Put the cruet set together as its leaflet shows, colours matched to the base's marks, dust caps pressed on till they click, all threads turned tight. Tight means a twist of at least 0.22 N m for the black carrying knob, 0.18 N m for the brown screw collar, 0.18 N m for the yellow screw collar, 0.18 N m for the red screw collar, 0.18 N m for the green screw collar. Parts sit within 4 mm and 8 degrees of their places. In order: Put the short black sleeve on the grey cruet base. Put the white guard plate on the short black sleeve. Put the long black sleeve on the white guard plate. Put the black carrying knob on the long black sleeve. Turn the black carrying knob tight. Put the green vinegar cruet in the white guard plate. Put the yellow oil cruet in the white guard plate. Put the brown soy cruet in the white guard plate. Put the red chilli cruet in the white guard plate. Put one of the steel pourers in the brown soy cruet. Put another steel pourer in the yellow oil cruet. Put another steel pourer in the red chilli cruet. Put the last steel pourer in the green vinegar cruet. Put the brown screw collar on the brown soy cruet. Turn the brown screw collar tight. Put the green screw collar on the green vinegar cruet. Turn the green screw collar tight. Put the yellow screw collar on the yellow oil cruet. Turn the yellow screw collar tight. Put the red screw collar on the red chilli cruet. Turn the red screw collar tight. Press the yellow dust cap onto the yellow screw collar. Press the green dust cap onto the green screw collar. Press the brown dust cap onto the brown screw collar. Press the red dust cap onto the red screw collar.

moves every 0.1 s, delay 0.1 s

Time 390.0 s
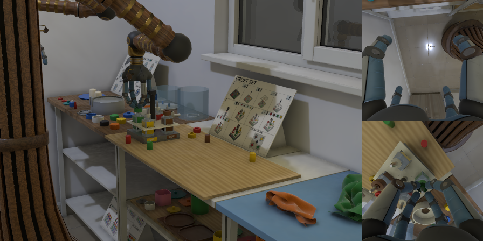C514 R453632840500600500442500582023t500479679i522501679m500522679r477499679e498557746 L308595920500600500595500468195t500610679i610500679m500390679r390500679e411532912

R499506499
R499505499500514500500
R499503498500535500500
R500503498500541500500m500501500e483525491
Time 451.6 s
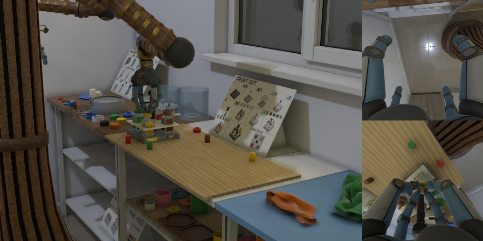C514 R465633819500600500439500579024t500478679i522500679m500522679r479500679e500560721 L308595920500600500595500468195t500610679i610500679m500390679r390500679e411532912

R500505498500488500500
R499506499500509500500i500500499e496505500
R499505498500531500500m501501500
R500505498500541500500m500501500r499501501
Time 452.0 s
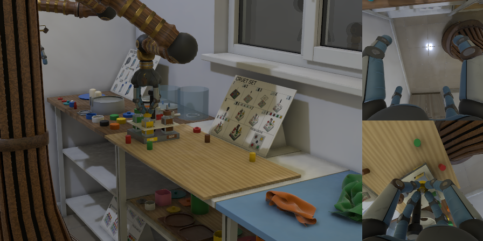C514 R465634819501600500436500577023t500478679i522500679m500521679r479500678e502556722 L308595920500600500595500468195t500610679i610500679m500390679r390500679e411532912

R500504497500539500500i499500500
R499502497500527500500r498500501
R499498498499513500500
R499497499499493500500m498501501
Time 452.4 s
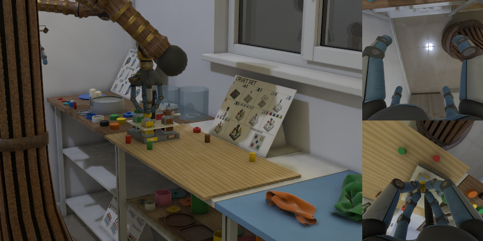C514 R465634819500600501476499597024t500478679i522500679m501522678r479501678e493566719 L308595920500600500595500468195t500610679i610500679m500390679r390500679e411532912

R499497499500470500500
R500498498500461500500m500499500
R500499498500464500500m501499500
R500502498500474501500
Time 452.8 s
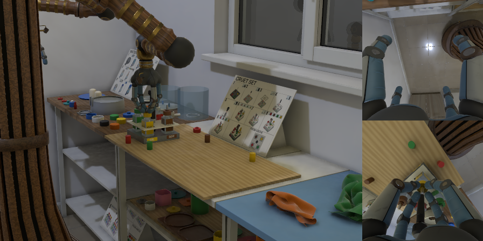C514 R465633819501600500439501579025t500478679i521500679m500522679r478500679e500560721 L308595920500600500595500468195t500610679i610500679m500390679r390500679e411532912

R500505499500488501500
R499506499500509500500
R500504498500531500500m500501500r500501500
R500504498500541500500i501501500e478527492
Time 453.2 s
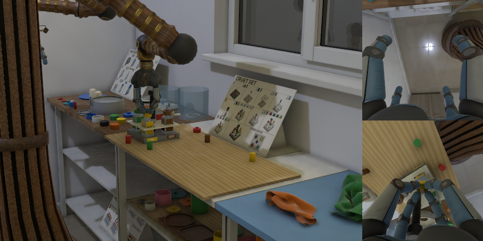C514 R465634819500600500436500577023t500478679i521499679m501521678r478500679e502556722 L308595920500600500595500468195t500610679i610500679m500390679r390500679e411532912

R500504498500539500500
R499502498500527500500m498501501r500499501
R499498498500513500500i500502501r500499501
R499496498499493500500m498501501
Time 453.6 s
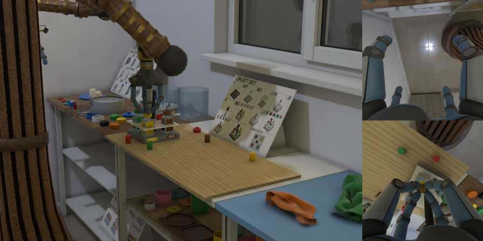C514 R465634819500600501478499597024t500478679i522500679m501522679r478501679e493566719 L308595920500600500595500468195t500610679i610500679m500390679r390500679e411532912

R500497499499470499500i499500500
R500499499500461500500i500499500m501500500
R500499499500464500500
R500501498500474500500m501499500
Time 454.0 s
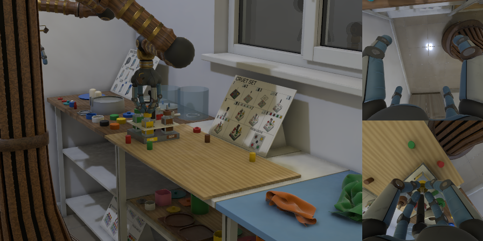C514 R465633819500600500439501580025t500478679i522500679m500522679r478500679e500560721 L308595920500600500595500468195t500610679i610500679m500390679r390500679e411532912

R499505498
R499506498501509501500
R500504498500531500500
R499504498500540500500i500501500e477527493
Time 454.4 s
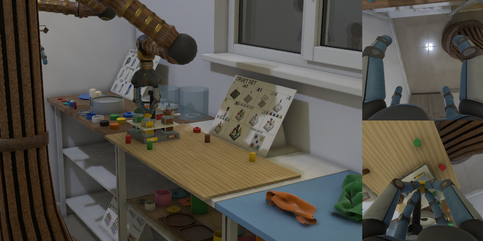C514 R465634819500600500436500577024t500478679i522499679m501522679r479500679e502557722 L308595920500600500595500468195t500610679i610500679m500390679r390500679e411532912

R500504498500538500500m499500500e478525493
R499502498500527500500
R499498498500513500500r499500500
R500497498500493500500m498500500
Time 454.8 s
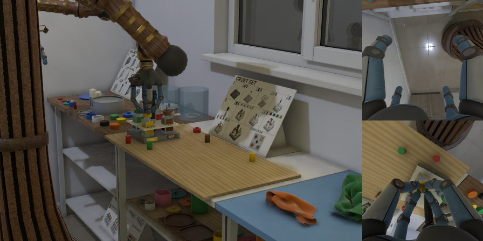C514 R465634819500600500477500597024t500478679i522500679m501522679r478500679e493566719 L308595920500600500595500468195t500610679i610500679m500390679r390500679e411532912

R500497498499471500500m499500500
R499498499500461500500
R500499499500463500500m501500500
R500501498500474500500
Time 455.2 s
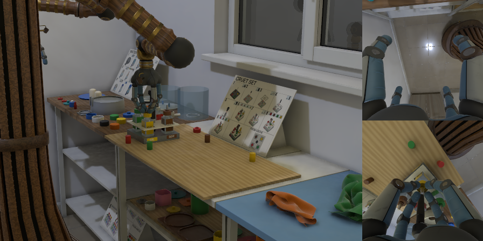C514 R465633819500600500439500579024t500478679i522500679m499522679r478500679e500560721 L308595920500600500595500468195t500610679i610500679m500390679r390500679e411532912

R500505498
R499506498500498501500r501500500
R500504498
hold
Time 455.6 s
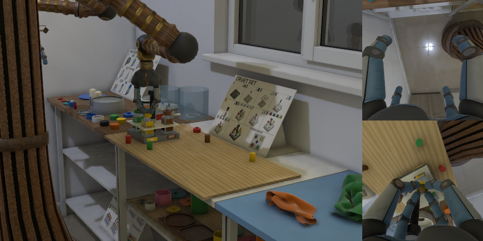C514 R465634819500600500427500568024t500478679i522500679m500521678r478500679e503555722 L308595920500600500595500468195t500610679i610500679m500390679r390500679e411532912

hold
R500504498500521500500m500501501
R499504498500540500500
R499504498500542500500e476527494
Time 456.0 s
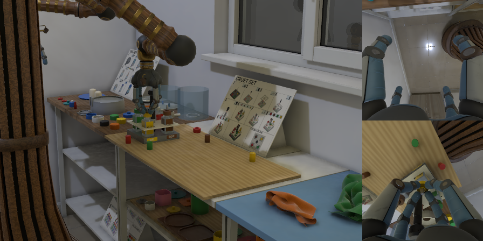C514 R465634819500600501442499582024t500478679i522499679m501521678r479500679e501558721 L308595920500600500595500468195t500610679i610500679m500390679r390500679e411532912

R499503498499534499500e480521497
R499500498499520499500m498502501
R500497498500504500500
R500497498500481500500r500499500
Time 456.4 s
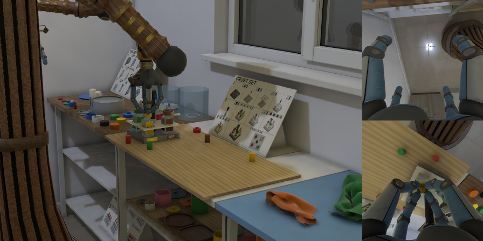C514 R465634819500600500478500598024t500478679i522500679m501522679r478501679e493567719 L308595920500600500595500468195t500610679i610500679m500390679r390500679e411532912

R500498498500463500500m500500499
R500498499500461500500m501499500
R499499499500468500500
R499503499500482500500
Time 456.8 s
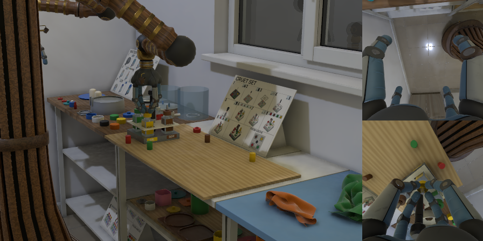C514 R465633819500600500434500575025t500478679i522500679m500522679r478500679e501558721 L308595920500600500595500468195t500610679i610500679m500390679r390500679e411532912

R499506498500498501500
R500505498500520501500
R500504498500538500500
R499504498500540500500m499501500
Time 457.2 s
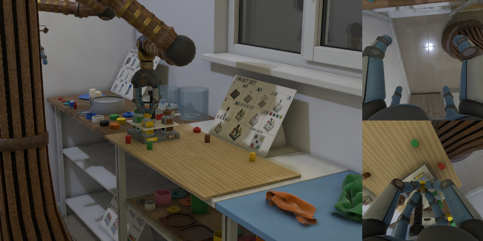C514 R465634819500600500436500577024t500478679i522500679m501521679r479500678e501558721 L308595920500600500595500468195t500610679i610500679m500390679r390500679e411532912

R499503498500534500500e480522495
R499500498500520500500
R500497498500504500500
R500496498500482499500
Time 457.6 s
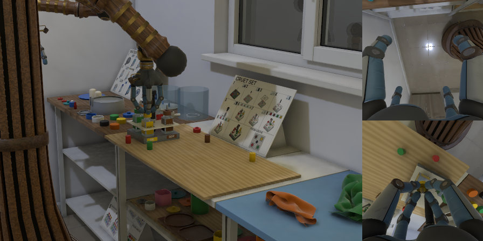C514 R465634819500600501478499597024t500478679i522500679m500522679r478501679e493567719 L308595920500600500595500468195t500610679i610500679m500390679r390500679e411532912

R499497499500463499500
R500499499499461500500
R500500499499468501500
R500503499500482501500
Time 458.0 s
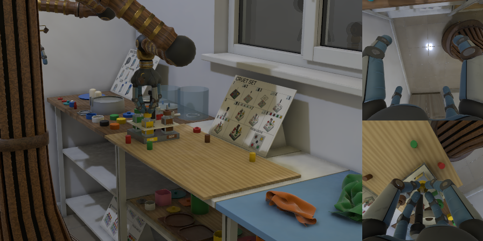C514 R465633819501600500435501576025t500478679i522500679m500522679r478500679e501558722 L308595920500600500595500468195t500610679i610500679m500390679r390500679e411532912

R499506498501498500500
R499505498501520500500
R500504498500537500500
R500504498500540500500
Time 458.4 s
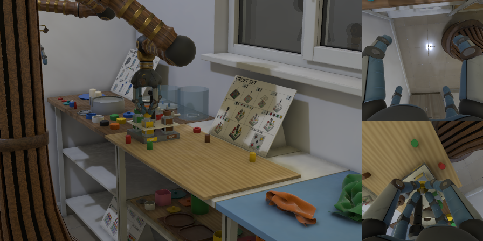C514 R465634819500600500442500582024t500478679i521500679m500522679r478500679e501558721 L308595920500600500595500468195t500610679i610500679m500390679r390500679e411532912

R499503498500534500500
R499499498500520500500
R500496498500504500500m500499500e501499502
R500497498500482499500r501499500
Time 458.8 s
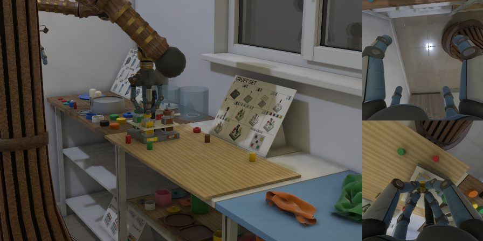C514 R465634819500600500478500597025t500478679i522500679m500522679r478500679e492568719 L308595920500600500595500468195t500610679i610500679m500390679r390500679e411532912

R500498499500464500500
R500498499500461500500
R499499499500467500500
R499503499500482500500
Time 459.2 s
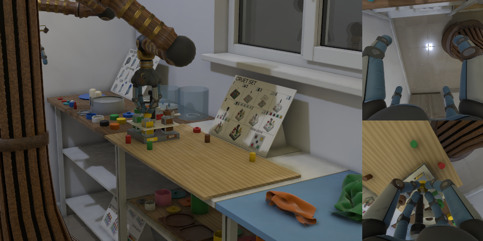C514 R465633819500600500439500579024t500478679i522500679m500521679r478500679e501558722 L308595920500600500595500468195t500610679i610500679m500390679r390500679e411532912

R500507498500498501500m500501500
R500505498500520501500
R499504498500538500500
R499504498500540500500r499500501
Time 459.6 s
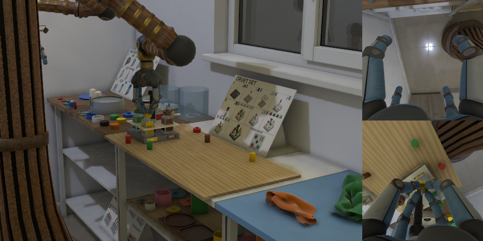C514 R465634819500600500442500582024t500478679i522500679m501521678r479500678e501558722 L308595920500600500595500468195t500610679i610500679m500390679r390500679e411532912

R499503498500534500500
R499500498500520500500
R499497498500504500500r498499501
R500497498500482500500
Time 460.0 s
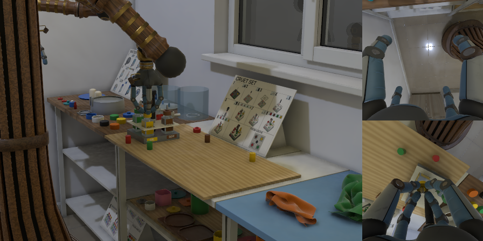C514 R465634819500600500478500597024t500478679i522500679m500522679r479501679e492568719 L308595920500600500595500468195t500610679i610500679m500390679r390500679e411532912

R500498498500463500500r499499500e527471510
R500498499500461500500r501500500
R500499499500468500500
R499503499500482500500
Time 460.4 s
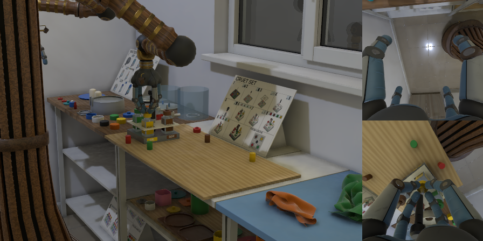C514 R465633819500600500439500579024t500478679i522500679m500522679r477500679e501558722 L308595920500600500595500468195t500610679i610500679m500390679r390500679e411532912

R499506498500497500500
R500505498500520500500
R500504498500538501500
R499504498500540501500r499500500
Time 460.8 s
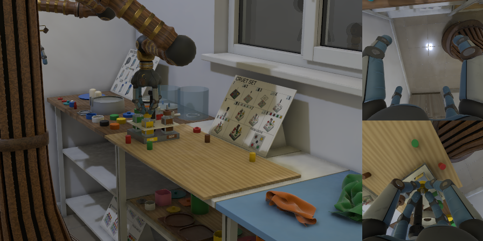C514 R465634819501600500436500577024t500478679i522500679m501522679r479500679e501558722 L308595920500600500595500468195t500610679i610500679m500390679r390500679e411532912

R499503498500534500500
R499500498500520500500
R499496498500504500500m499500501
R500496499500482499500r500499500
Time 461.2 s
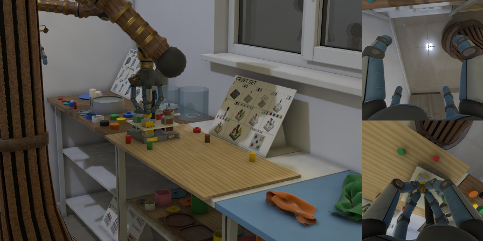C514 R465634819500600500478500597024t500478679i522500679m500522679r478501679e492568719 L308595920500600500595500468195t500610679i610500679m500390679r390500679e411532912

R500498499500463499500m500499500
R500499499500461500500
R500500499500468501500
R500503498500482501500
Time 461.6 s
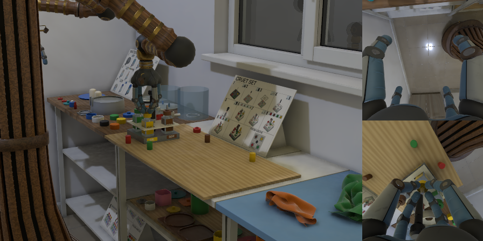C514 R465633819501600500434500576024t500478679i522500679m500522679r478500679e500559721 L308595920500600500595500468195t500610679i610500679m500390679r390500679e411532912

R499506498500494500500
R499505498
Rm501501501
Rr501501500
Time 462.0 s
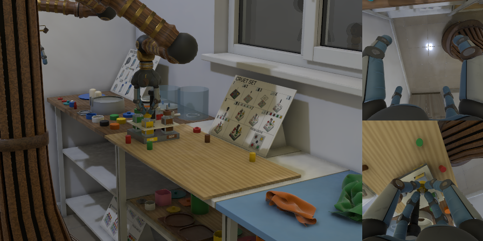C514 R465634819500600500426500568023t500478679i521500679m499521678r478499679e503556722 L308595920500600500595500468195t500610679i610500679m500390679r390500679e411532912

Rm501502501
R500504498500504500500
R500504498500521500500e489513497
R499504498500538500500i501501500m501502501e479524494
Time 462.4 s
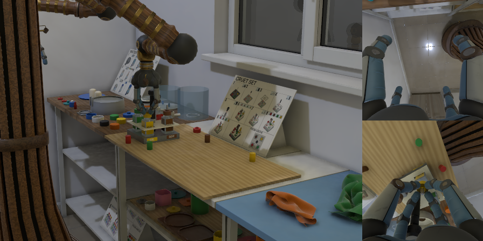C514 R465634819500600500431500572024t500478679i522499679m500521678r478500679e502556722 L308595920500600500595500468195t500610679i610500679m500390679r390500679e411532912

R499504498500541500500
R499503498500534500500
R499499498499520499500
R499496498499504499500i501501501
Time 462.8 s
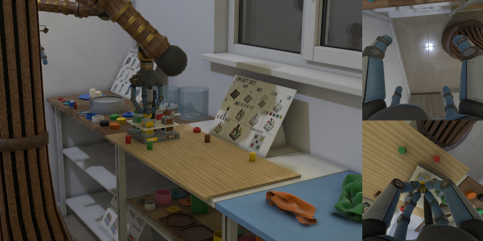C514 R465634819500600500476500597024t500478679i522500678m501522678r478501679e493566719 L308595920500600500595500468195t500610679i610500679m500390679r390500679e411532912

R500496499500481500500m500502501r501499500
R500498499500463500500i499500500m499500500r500499500
R500499499500461500500m499499500
R500500499500468500500
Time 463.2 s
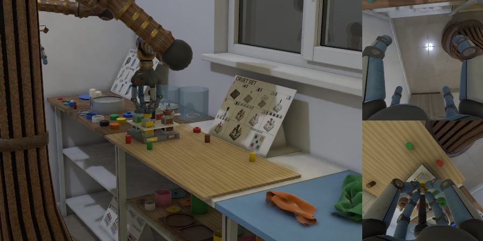C514 R465633819501600500445500583025t500478679i522500679m500523679r479500679e498562721 L308595920500600500595500468195t500610679i610500679m500390679r390500679e411532912

R500503498500482500500
R499506498500498501500
R499505498501520501500
R500504498501538500500i501500500r500501500
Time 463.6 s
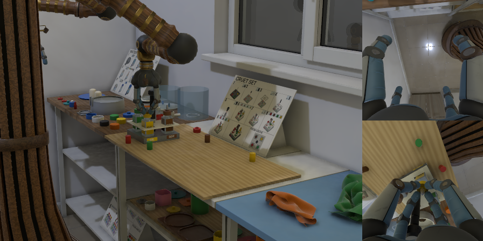C514 R465634819500600500431500572024t500478679i521500679m500521679r478500679e502556722 L308595920500600500595500468195t500610679i610500679m500390679r390500679e411532912

R500504498500540500500e477527494
R499503498499534500500m500501500
R499499498499520500500i501501501
R500496498500504500500
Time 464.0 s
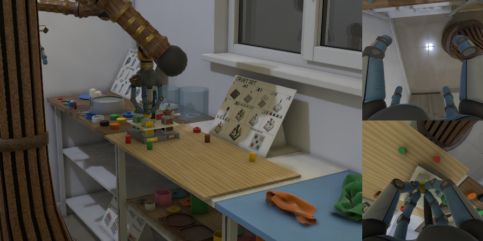C514 R465634819500600500473500596024t500478679i522499678m500521679r478501679e493566719 L308595920500600500595500468195t500610679i610500679m500390679r390500679e411532912

R500496499500482499500
R500498499500463499500
R499499499500461500500i499500500
R500500499500468501500
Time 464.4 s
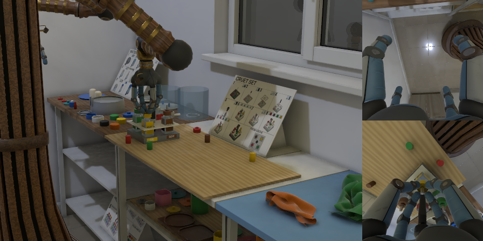C514 R465633819501600500451500587025t500478679i522500679m500522679r478500679e498562721 L308595920500600500595500468195t500610679i610500679m500390679r390500679e411532912

R500503498500482501500
R500506498500498500500
R499505498501520500500
R499503498500538500500
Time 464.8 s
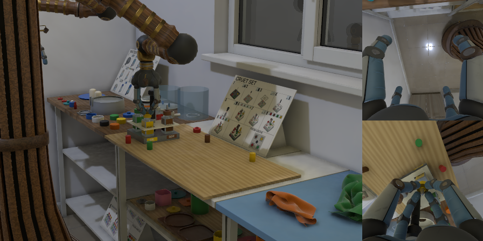C514 R465634819500600500431500573024t500478679i522500679m501522678r479501678e502556722 L308595920500600500595500468195t500610679i610500679m500390679r390500679e411532912

R499503498500540500500m499500501e477526494
R500503498500533500500r500499501
R500499499500520500500i501501500r500498501
R500496499500504500500
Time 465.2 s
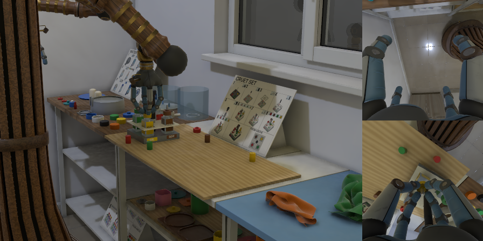C514 R465634819500600500476500597024t500478679i521500679m500522679r478501679e493566719 L308595920500600500595500468195t500610679i610500679m500390679r390500679e411532912

R499497498500482500500
R499498498500464500500
R500499499500461500500r500501500
R500499499500467500500
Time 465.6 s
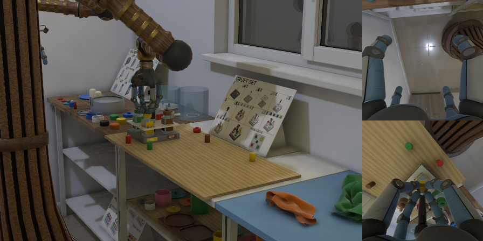C514 R465633819500600500445500583024t500478679i522500679m500522679r478499679e498562720 L308595920500600500595500468195t500610679i610500679m500390679r390500679e411532912

R500503499500481500500
R499506498500498500500
R499505498500520500500
R499503498500538500500
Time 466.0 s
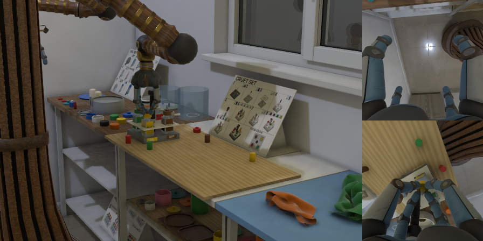C514 R465634819500600500431500572024t500478679i522500679m500521679r478500679e502556722 L308595920500600500595500468195t500610679i610500679m500390679r390500679e411532912

R500503498500541500500m500501500
R500503498500534500500r500500499
R499499498500520500500e489511498
R499496498500504500500i499500500
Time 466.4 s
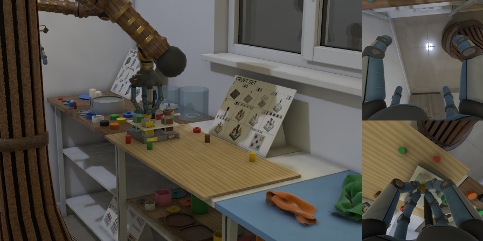C514 R465634819500600500476500597024t500478679i522500679m500522679r478501679e493567719 L308595920500600500595500468195t500610679i610500679m500390679r390500679e411532912

R500496498500481500500r500499500
R500498499500463500500
R500499499500461500500
R500499499500468500500
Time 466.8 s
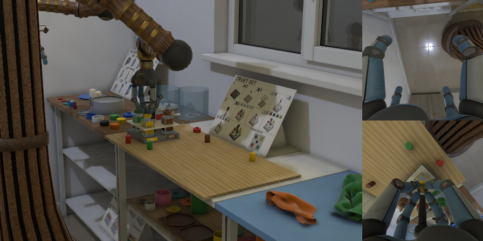C514 R465633819500600500444500583024t500478679i521500679m500522679r478500678e498562720 L308595920500600500595500468195t500610679i610500679m500390679r390500679e411532912

R500503499500482500500i501500500
R499506498500498500500
R499505498501520500500
R499504498501538500500
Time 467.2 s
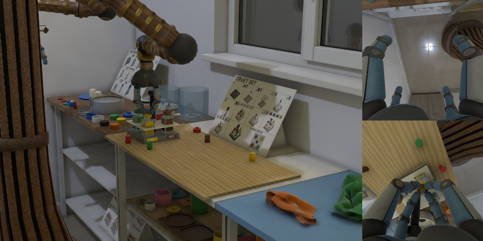C514 R465634819501600500431501572024t500478679i521499678m500522678r478500679e502556723 L308595920500600500595500468195t500610679i610500679m500390679r390500679e411532912

R500503498500541500500m500500501
R500503498500534500500i502501502e480521495
R500499498500520500500i502502502r501500501
R499496499500504500500
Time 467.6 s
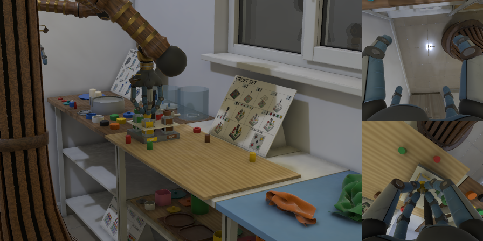C514 R465634819500600500476500597024t500478679i521499678m500522679r478500679e493567719 L308595920500600500595500468195t500610679i610500679m500390679r390500679e411532912

R500496499500481499500r501500500
R500498498500463499500i500499500
R500499498500461500500
R500499499500468501500
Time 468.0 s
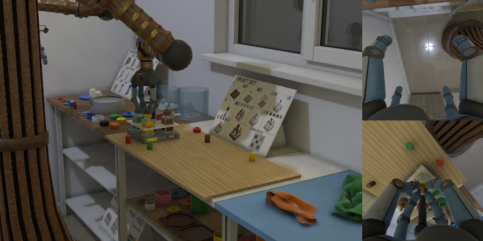C514 R465634819501600500451500587024t500478679i523501680m500522679r479500679e498562720 L308595920500600500595500468195t500610679i610500679m500390679r390500679e411532912

R500503499500482501500
R499506498500494500500i499500499
R499505498
hold
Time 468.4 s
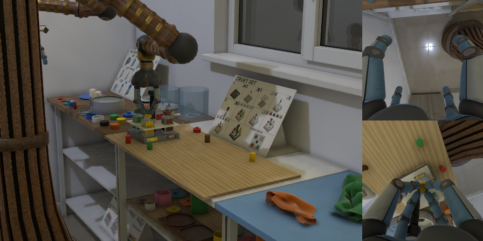C514 R465634819500600500426500568023t500478679i522499679m499521679r479499679e502556722 L308595920500600500595500468195t500610679i610500679m500390679r390500679e411532912

Rr499501500
Rm501502500
R500504498500504500500i499501500
R499504498500521500500m501502501
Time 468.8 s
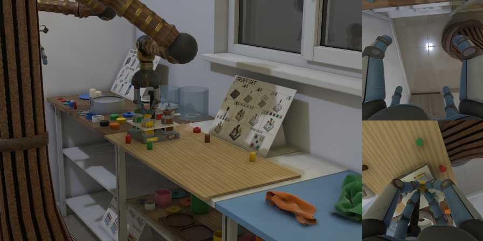C514 R465634819500600500426500568023t500478679i522499679m499521678r478499678e502556722 L308595920500600500595500468195t500610679i610500679m500390679r390500679e411532912

R499503498500538500500r499501501
R499503498500541500500
R499503498499534500500i499502500
R499499498499520500500
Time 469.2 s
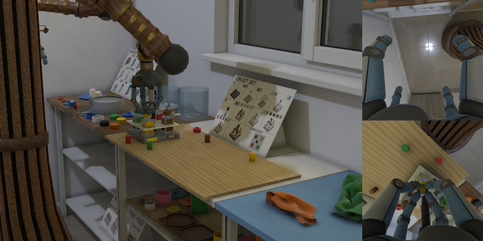C514 R465635819500600501468499595024t500478679i522499679m500521678r478501679e495565719 L308595920500600500595500468195t500610679i610500679m500390679r390500679e411532912

R500496499500504500500r500499501e501499502
R500496499500481499500
R500498499500463499500i500499500
R500499498500461500500i501499500m500499500r501499499
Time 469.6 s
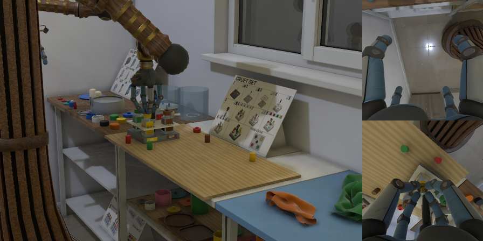C514 R465634819501600500458500591025t500478679i521501679m500523679r478500680e495565719 L308595920500600500595500468195t500610679i610500679m500390679r390500679e411532912

R500500498500468501500
R499503499500482501500
R499506499500498500500
R499504498500520500500
